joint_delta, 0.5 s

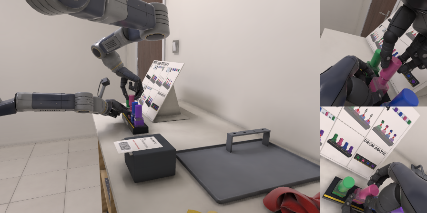R joints 10 82 -103 74 53 -94 122, 555 -85 959, 1 1 -100, 61 -79 0, 19, tips 15 30 124, 25 64 126, 6 64 124, -10 43 56, -22 41 51. L joints -28 12 -18 74 -61 -43 142, 545 -75 890, 62 -61 -49, -72 -69 -6, 14, tips 17 -27 124, 17 -67 125, 6 -45 63, -10 -43 56, -22 -42 51. Torso joints 655. Base. Camera -263 -584 1149, 89 39 -24, 41 -91 1

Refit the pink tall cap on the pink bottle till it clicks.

R497480491487484515504485t501514496i498491497m500496498r500499500l501499501 L500501500494499501502486t500471489i502528489m500500500r500500500l501501500 B500500500
